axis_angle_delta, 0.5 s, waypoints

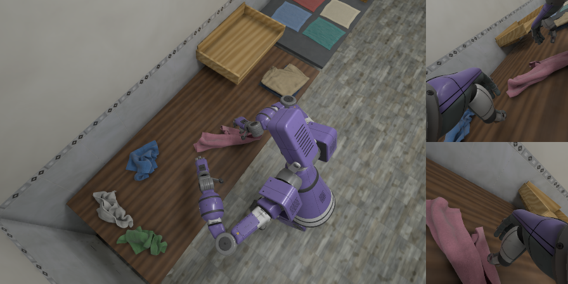R 474 -113 143, 9 -3 -100, 94 -34 9, 40, tips 15 19 124, 21 74 125, 4 75 125, -12 75 122. L 485 226 178, 21 -18 -96, -75 60 -28, 36, tips 15 -21 124, 21 -72 125, 4 -73 125, -12 -73 122. Base. Camera 171 584 1583, 24 -33 -91, -79 -61 2

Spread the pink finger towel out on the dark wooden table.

right position: 0.0 0.0 0.0; gripper: 4.0; thumb: 0.0 0.0 0.0
left position: 0.7 -4.2 -1.7; rotation: -0.60 -0.74 -0.30 14.0; gripper: 2.3; thumb: 0.1 -1.2 -0.2; index: 0.0 0.7 -0.1; middle: 0.0 0.3 0.0; ring: 0.0 0.1 0.0
base: 0.0 0.0 0.0
